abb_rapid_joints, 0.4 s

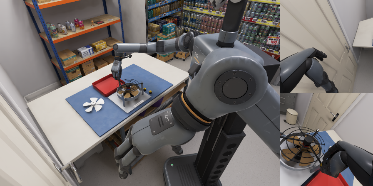R joints 24 57 -7 55 93 -81 -83, 529 -534 166, 0 0 -100, 49 87 0, 17, tips 17 27 124, 25 60 125, 6 61 124, -14 42 56. L joints -5 88 50 121 94 -97 28, 429 416 615, 0 0 -100, -100 0 0, 96, tips 17 13 122, 29 -106 123, 6 -107 125, -18 -107 121. Torso joints 863. Base. Camera 459 601 946, -6 -76 -65, -99 12 -5
T_ROB_R: MoveAbsJ [23.5,57.4,-7.1,55.2,93.2,-81.2,-82.8], vmax, fine, tool0;
T_ROB_R: g_MoveTo 16.6;
T_ROB_R: Set_thumb [17.2,27.0,123.5];
T_ROB_R: Set_index [24.6,59.6,124.9];
T_ROB_R: Set_middle [5.6,60.6,124.0];
T_ROB_R: Set_ring [-13.5,42.3,56.2];
T_ROB_L: MoveAbsJ [-5.1,87.9,50.3,120.8,93.8,-97.4,28.5], vmax, fine, tool0;
T_ROB_L: g_MoveTo 96.0;
T_ROB_L: Set_thumb [16.9,12.7,121.9];
T_ROB_L: Set_index [29.1,-106.0,123.5];
T_ROB_L: Set_middle [5.6,-106.9,124.6];
T_ROB_L: Set_ring [-18.0,-107.0,121.0];
Set_torso [862.9];
Set_base [0.0,0.0,0.0];

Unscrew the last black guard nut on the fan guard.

T_ROB_R: MoveAbsJ [27.5,56.6,-8.6,50.1,92.8,-85.0,-88.2], vmax, fine, tool0;
T_ROB_R: g_MoveTo 20.6;
T_ROB_R: Set_thumb [17.1,24.5,123.4];
T_ROB_R: Set_index [24.6,60.8,124.9];
T_ROB_R: Set_middle [5.6,62.2,124.3];
T_ROB_R: Set_ring [-13.3,41.9,56.9];
T_ROB_L: MoveAbsJ [-5.1,88.0,50.2,120.7,93.8,-97.4,28.4], vmax, fine, tool0;
Set_base [0.1,0.0,0.0];
